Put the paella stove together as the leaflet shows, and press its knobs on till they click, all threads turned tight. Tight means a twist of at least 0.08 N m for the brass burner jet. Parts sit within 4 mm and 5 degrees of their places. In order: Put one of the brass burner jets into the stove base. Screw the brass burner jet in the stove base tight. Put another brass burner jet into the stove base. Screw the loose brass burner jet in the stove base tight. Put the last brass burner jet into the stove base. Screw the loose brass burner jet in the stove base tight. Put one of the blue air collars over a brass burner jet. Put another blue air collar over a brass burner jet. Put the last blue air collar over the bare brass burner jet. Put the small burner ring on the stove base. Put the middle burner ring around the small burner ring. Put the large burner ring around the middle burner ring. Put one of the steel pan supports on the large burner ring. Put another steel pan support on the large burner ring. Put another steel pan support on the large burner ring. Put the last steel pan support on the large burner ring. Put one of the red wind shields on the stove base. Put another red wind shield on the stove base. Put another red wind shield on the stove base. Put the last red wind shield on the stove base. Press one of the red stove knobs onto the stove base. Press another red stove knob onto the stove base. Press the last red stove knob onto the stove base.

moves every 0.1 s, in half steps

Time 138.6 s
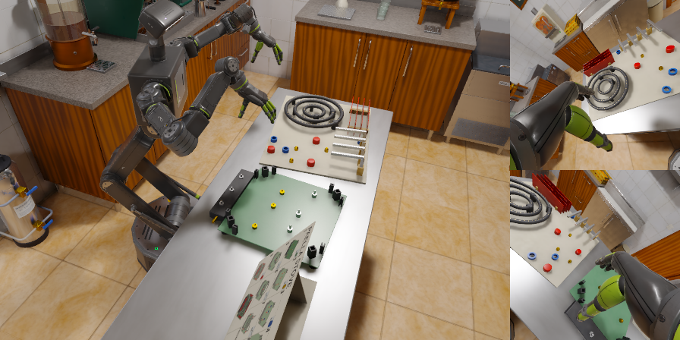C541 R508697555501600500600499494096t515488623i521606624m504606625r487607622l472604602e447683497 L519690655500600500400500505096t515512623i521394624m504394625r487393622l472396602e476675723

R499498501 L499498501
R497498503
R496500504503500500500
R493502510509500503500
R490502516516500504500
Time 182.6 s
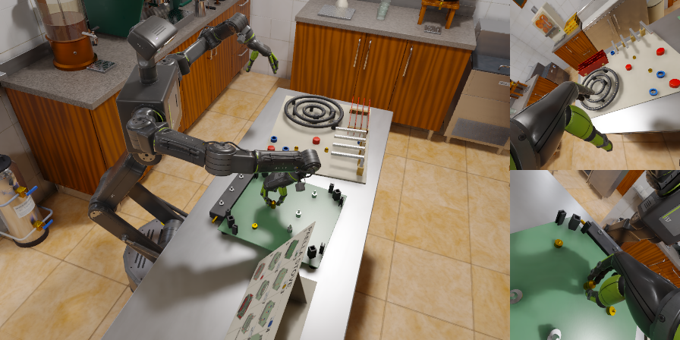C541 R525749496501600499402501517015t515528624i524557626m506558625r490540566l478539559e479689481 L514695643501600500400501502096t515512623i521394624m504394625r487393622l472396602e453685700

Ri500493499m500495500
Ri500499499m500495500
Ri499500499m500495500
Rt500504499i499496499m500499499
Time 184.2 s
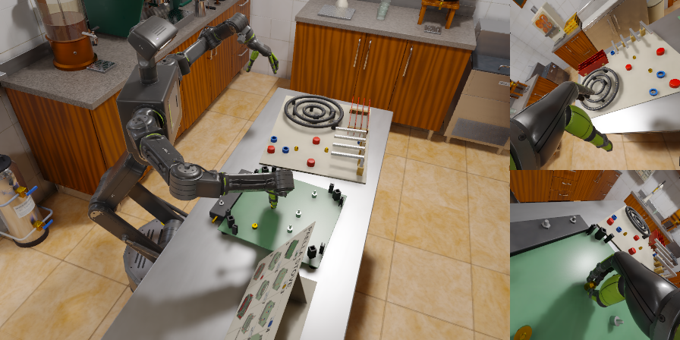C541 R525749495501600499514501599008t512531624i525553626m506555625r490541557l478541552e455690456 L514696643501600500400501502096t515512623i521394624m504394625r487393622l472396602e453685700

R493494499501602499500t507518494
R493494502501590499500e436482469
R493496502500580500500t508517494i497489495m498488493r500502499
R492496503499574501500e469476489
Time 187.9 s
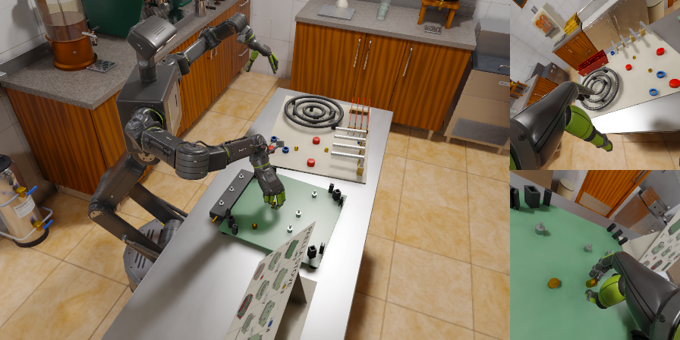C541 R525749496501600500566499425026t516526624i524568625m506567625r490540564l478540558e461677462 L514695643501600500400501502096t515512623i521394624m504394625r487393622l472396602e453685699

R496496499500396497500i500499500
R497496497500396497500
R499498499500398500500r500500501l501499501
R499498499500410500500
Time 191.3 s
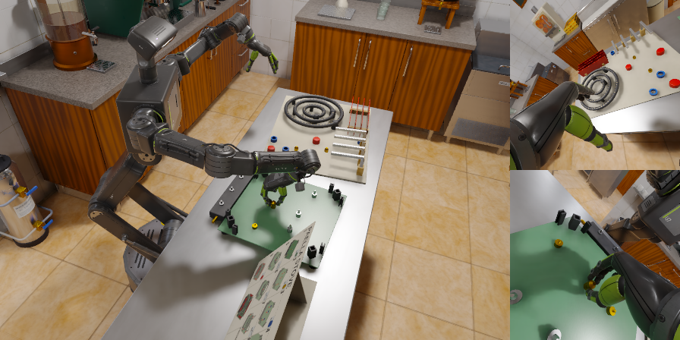C541 R525749496501600499402501517014t515528624i524558626m506557626r490540566l479539560e479691480 L514695643501600500400501502096t515512623i521394624m504394625r487393622l472396602e453685699

Ri499494500m500495500
Rt500501500i499498500
Rt501508498i498496498m500498498r500500499l500500499
Rt502515496i498493496m500495496r500500497l500500497
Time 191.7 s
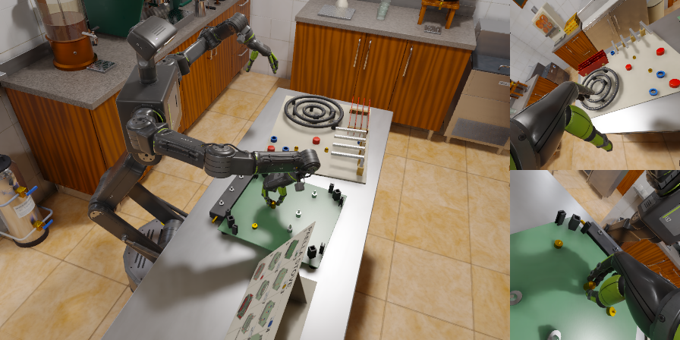C541 R524749495501600499402501518011t515529624i524556626m506553626r490540566l479539560e479691480 L514695643501600500400501502096t515512623i521394624m504394625r487393622l472396602e453685699

Rt502518495i498491496m499494496
R499498499500514500500r500500497l501500497
R497496500500542500500i498490496m499493496r500500497l501501497
R497496500500572500500e478502471
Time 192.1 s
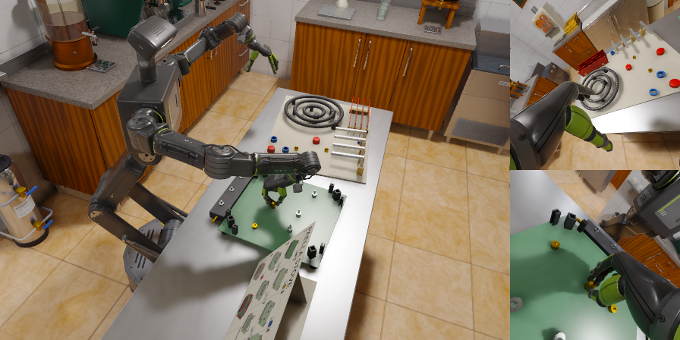C541 R525749495501600499405501531009t514531624i524556626m505553624r491540562l479539556e478691479 L514696643501600500400501502096t515512623i521394624m504394625r487393622l472396602e453685699

R497498500500596500500m500493497r500500497l500500498
R496496499499610499500t503517495i498490496r500500497l500500498e445498430
R496496499500616497500t503520494i498489496m500492496l500500498
R496496499501618499500t504522493i497488496m500490495r499501498l500501498e415494418
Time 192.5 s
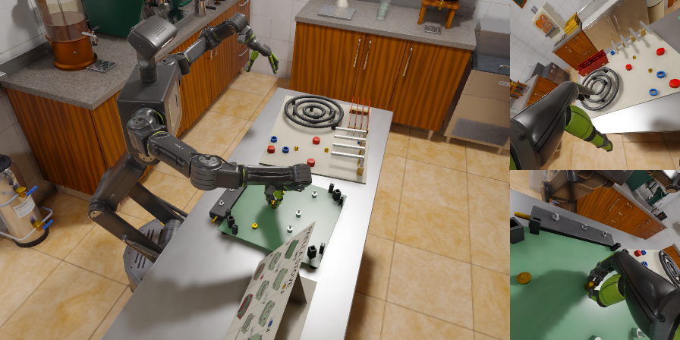C541 R525749496501600498454503589008t513531624i524555625m506554625r491540559l479540553e467691465 L514695643501600500400501502096t515512623i521394624m504394625r487393622l472396602e453685700

R494496497501616499500t505523492m499489494
R494496497500614500500r500501499l500501499
R493496499501608499500t508523492m499487493r500501499l500501499e415486449
R494496500501600499500
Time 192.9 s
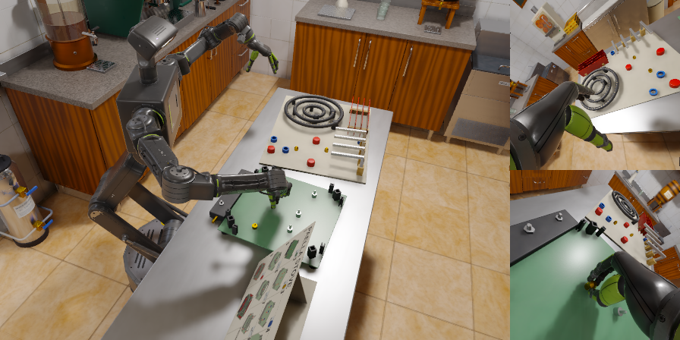C541 R525749495501600498534501594008t511532624i524555626m506555625r490541557l479541552e448689452 L514696643501600500400501502096t515512623i521394624m504394625r487393622l472396602e453685700

R493496502501586499500
R490496502500574500500t508522492i497487494r500501499e461480485
R489496503500568500500t509522492m496485492
R490496504500566500500
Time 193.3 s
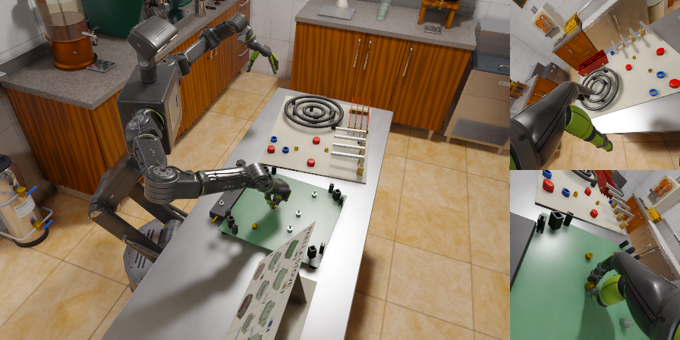C541 R526749495501600499581499559008t511532624i523555626m507556626r490542556l478541551e439685448 L514695643500600500400500502096t515512623i521394624m504394625r487393622l472396602e453685699

R490496504499566501500t510521492r499501499e493508496
R493494504499566501500m503488494e498522496
R494494503500570500500e511520503
R494496506500576500500t503518493i497484493r500501500
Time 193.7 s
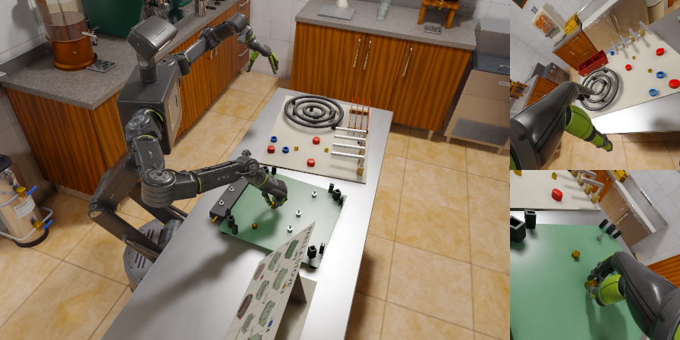C541 R525749494501600500599499513007t518534623i524558626m505554626r490542556l478541551e438688447 L514695642501600500400501502096t515512623i521394624m504394625r487393622l472396602e453685699

R493496510500584500500
R493496510499594501500t499519493m499488493e566482533
R493498510500606503500
R493498507500614503500i497485494m498486492
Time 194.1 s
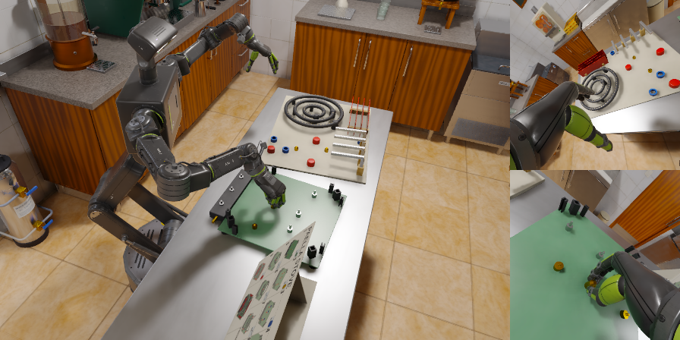C541 R525749495502600500585498447008t515534623i523556626m507557627r490543556l478541551e450686453 L514695643501600500400501502096t515512623i521394624m504394625r487393622l472396602e453685699

R494498506500616503500m498484491
R494498506499616501500m499482490e588494573
R493498504499614501500e577496573
R493498504500604503500m502487493e561488567
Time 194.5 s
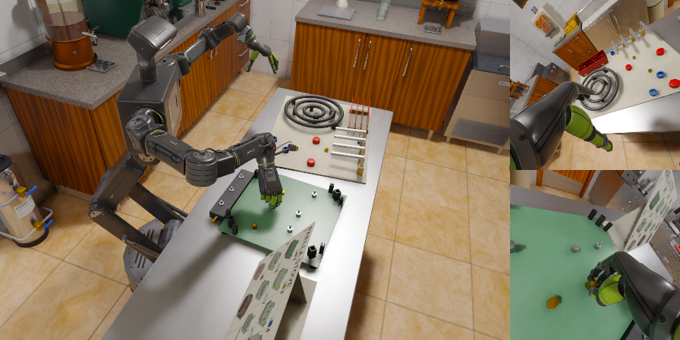C541 R525749495503600500515499401003t515535623i524557626m502548622r490543556l478541551e468685467 L514695643501600500400501502096t515512623i521394624m504394625r487393622l472396602e453685699

R494498503500590503500t502518493i497483493m503496498e548480560
R496498504500568503500i497483493m503498499e534476549
R497498503500548503500
R499498501500542503500t500515495i494485494e518494528
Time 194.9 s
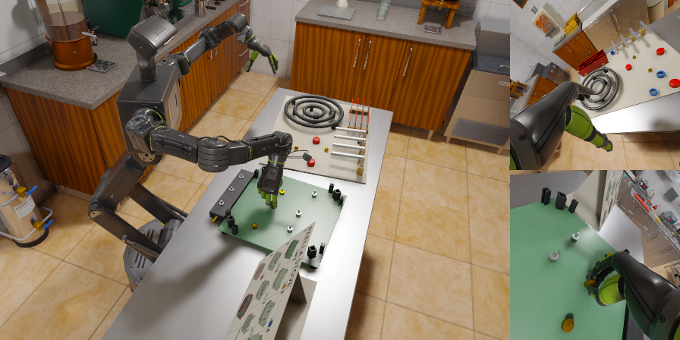C541 R525749495502600499462500407003t516535623i528557626m506550623r490543556l478541551e475682476 L513696643501600500400501502096t515512623i521394624m504394625r487393622l472396602e453685699

R499498501499546501500t500517493e518488531
R499498501500544500500t500514495i493487495m499497499e515486528
R497498500500538500500t500512496i494488495m500499500
R497498500500528500500t500514495i494486494m500497499
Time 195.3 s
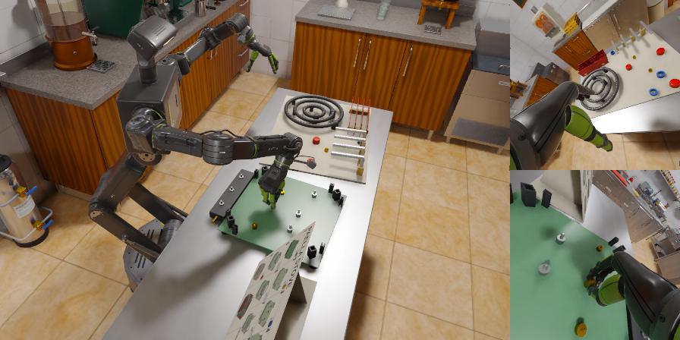C541 R525749495501600499435500424004t516535623i526558626m505550623r490543556l478541551e478680481 L514696643501600500400501502096t515512623i521394624m504394625r487393622l472396602e453685699

Rt501516494i495484493m500496498
Rt501518493i494479491
hold
Rt501517494i494481492m500497499
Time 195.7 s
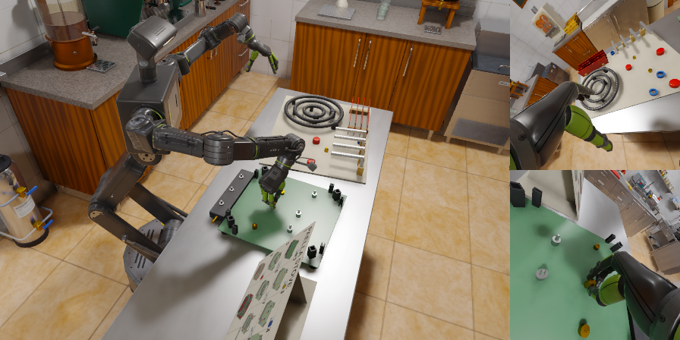C541 R525749495501600499431500428004t515534623i526558626m505549623r490543556l478541551e478680482 L514695643501600500400501502096t515512623i521394624m504394625r487393622l472396602e453685699

Rt501508498i497491497m500499500
R497498500500498500500t500499500i501500500m500501500
R497496500500480500500t500498500i502502500m500502500
R499498499500454500500t500496500i501504500m500504500
